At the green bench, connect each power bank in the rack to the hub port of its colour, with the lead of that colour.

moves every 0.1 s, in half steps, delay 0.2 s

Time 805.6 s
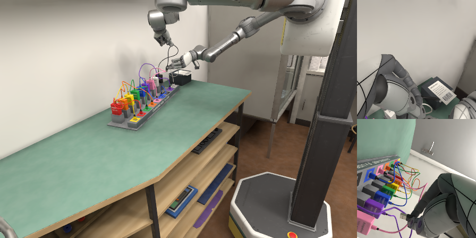C528 R483592581402520500498495400000t517543633i518560635m507548571r489545562e611550631 L488564584548582531554500416000t519454623i520443625m507452567r489453560e499498464

R505528471499514480500t504534482i507465479 L493538481500488500500t504468479
R504530475499514480500t504534482 L493538485500490500500t504468479
R503530479499514480500t504534482 L494538487500490500500t504468480
R503530481497514480500t504534482 L494538491502490502500t504468480
R501530484497516480500t504534482 L492538491500490502500t504468479
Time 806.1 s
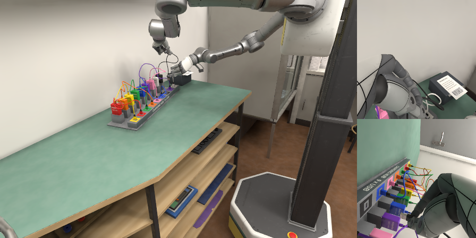C528 R485603573410540513483495402000t517544633i518560635m507549568r489546560e617570619 L485575580545582536563499422000t519454623i520443625m507452567r489453560e498499462

R502530486499516480500t504534482e491538447 L493538493500490500500t504468479
R500528490499514480500t504534482e488530453 L497536494502490500500t504468479
R500528490499514482500t504534482e483520460 L499536494502488500500t504468479
R497526492499512484500t504534482e478512467 L495532495500490500500t504468479
R491522495499510484500t504534482 L491526497500492500500t504468479
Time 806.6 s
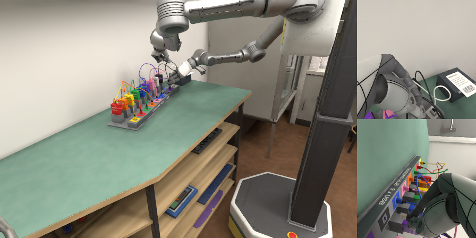C528 R485612571422557524469497405000t517544633i518560635m507549568r489546560e616581606 L482586578541582540570500429000t519454623i520443625m507452567r489453560e498514458

R486516500498508488500t504534482 L486520502500494500500t504468479
R483510505498504490500t504534482 L483516505t504468480
R481506505499502494500t504534482 L483510507t504468480
R483502507499502496500t504534482 L483504507t504468479
R487500506t504534482 L487500506t504468479
